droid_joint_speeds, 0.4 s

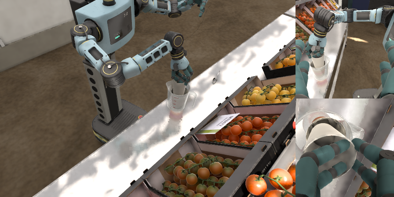R joints 80 24 -72 95 -118 96 -122, 546 -58 198, 36 1 -93, 93 11 36, 1, tips 19 0 127, 19 17 132, -19 16 131, -19 -5 124. L joints 44 55 -6 98 -39 92 -134, 412 214 431, -11 -98 -18, -99 10 5, 112, tips 19 66 131, 19 -66 131, -19 -66 131, -19 66 131. Torso joints 742. Camera 809 -788 907, -37 56 -75, 84 55 0

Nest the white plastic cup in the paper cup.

[-0.17, 0.04, -0.15, 0.00, -0.16, -0.22, 0.05, 1.00, 0.000, 0.000, 0.000, 0.000, 0.000, 0.000, 0.000, 0.000, 0.000, 0.000, 0.000, 0.000, 0.00, 0.00, 0.00, 0.00, 0.00, 0.00, 0.00, 0.00, 0.000, 0.000, 0.000, 0.000, 0.000, 0.000, 0.000, 0.000, 0.000, 0.000, 0.000, 0.000, 0.000]
